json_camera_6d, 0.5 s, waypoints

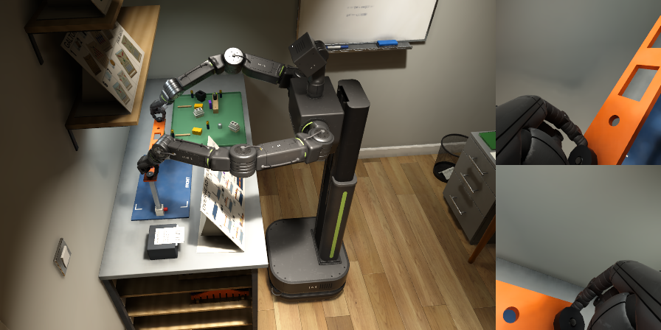R -407 -214 1869, 2 72 69, -92 -25 29, 12, tips 11 22 104, 15 56 105, 6 38 53, -9 36 47, -18 35 43. L -386 32 1612, 1 72 70, 95 20 -23, 14, tips 12 -20 103, 16 -56 104, 6 -38 53, -8 -36 47, -18 -35 43. Base. Camera 1386, -2 -72 -69
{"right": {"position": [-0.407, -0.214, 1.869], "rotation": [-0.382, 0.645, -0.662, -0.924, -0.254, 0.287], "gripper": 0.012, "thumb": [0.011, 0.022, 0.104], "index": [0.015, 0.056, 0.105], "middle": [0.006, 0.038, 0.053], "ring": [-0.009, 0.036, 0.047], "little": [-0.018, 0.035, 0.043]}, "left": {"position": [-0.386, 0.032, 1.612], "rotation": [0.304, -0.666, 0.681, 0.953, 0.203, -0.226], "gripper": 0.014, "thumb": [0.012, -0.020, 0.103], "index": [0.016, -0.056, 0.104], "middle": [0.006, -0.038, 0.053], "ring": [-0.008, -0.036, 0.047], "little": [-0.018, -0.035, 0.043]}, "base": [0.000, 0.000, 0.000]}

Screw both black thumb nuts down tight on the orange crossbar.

{"right": {"position": [-0.407, -0.212, 1.868], "rotation": [-0.395, 0.643, -0.656, -0.918, -0.263, 0.295], "gripper": 0.000, "thumb": [0.026, 0.052, 0.090], "index": [0.017, 0.028, 0.093], "middle": [0.006, 0.038, 0.053], "ring": [-0.009, 0.035, 0.048], "little": [-0.018, 0.035, 0.043]}, "left": {"position": [-0.386, 0.036, 1.609], "rotation": [0.284, -0.671, 0.685, 0.959, 0.184, -0.218], "gripper": 0.026, "thumb": [0.013, -0.012, 0.104], "index": [0.012, -0.067, 0.106], "middle": [0.006, -0.036, 0.062], "ring": [-0.008, -0.034, 0.054], "little": [-0.018, -0.033, 0.048]}, "base": [0.000, 0.000, 0.000]}
